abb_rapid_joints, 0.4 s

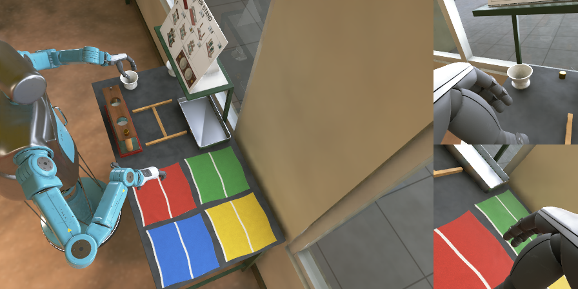R joints 46 78 -54 135 47 -63 52, 404 -287 173, 0 0 -100, 98 18 0, 87, tips 15 -4 124, 21 97 126, 4 97 125. L joints 21 46 -17 131 20 -89 92, 487 286 206, 39 -36 -85, -69 -72 -1, 44, tips 15 -17 125, 21 -77 125, 4 -77 125. Torso joints 359. Base. Camera 312 -867 1500, 28 42 -86, 92 -39 10
T_ROB_R: MoveAbsJ [46.2,78.1,-53.8,135.3,47.2,-62.6,51.6], vmax, fine, tool0;
T_ROB_R: g_MoveTo 86.7;
T_ROB_R: Set_thumb [15.3,-4.4,124.4];
T_ROB_R: Set_index [21.3,97.4,125.8];
T_ROB_R: Set_middle [4.1,97.3,125.5];
T_ROB_L: MoveAbsJ [21.3,46.0,-16.7,131.2,19.9,-88.8,92.4], vmax, fine, tool0;
T_ROB_L: g_MoveTo 44.4;
T_ROB_L: Set_thumb [15.3,-17.3,124.5];
T_ROB_L: Set_index [20.8,-76.7,125.4];
T_ROB_L: Set_middle [3.8,-76.7,125.4];
Set_torso [358.8];
Set_base [0.0,0.0,0.0];

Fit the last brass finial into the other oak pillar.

T_ROB_R: MoveAbsJ [46.1,78.1,-53.8,135.3,47.1,-62.6,51.7], vmax, fine, tool0;
T_ROB_R: g_MoveTo 87.2;
T_ROB_R: Set_thumb [15.4,-4.3,124.4];
T_ROB_R: Set_index [21.2,98.1,125.8];
T_ROB_R: Set_middle [4.1,97.5,125.5];
T_ROB_L: MoveAbsJ [12.9,48.9,-9.8,123.8,15.9,-79.5,98.6], vmax, fine, tool0;
T_ROB_L: g_MoveTo 44.3;
T_ROB_L: Set_thumb [15.5,-17.4,124.3];
T_ROB_L: Set_index [20.7,-76.8,125.4];
T_ROB_L: Set_middle [3.7,-76.8,125.4];
Set_base [0.1,-0.2,0.0];
